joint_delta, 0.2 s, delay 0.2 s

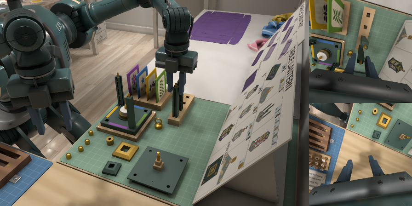R joints 137 60 -112 112 -62 100 -76, 376 -276 201, 0 0 -100, 82 58 0, 45. L joints 113 16 -106 74 114 -87 -37, 523 66 129, 0 0 -100, 100 -1 0, 25. Torso joints 256. Base. Camera 761 -589 563, -35 74 -57, 91 41 -3

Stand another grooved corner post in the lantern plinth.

L500500500500500500500484
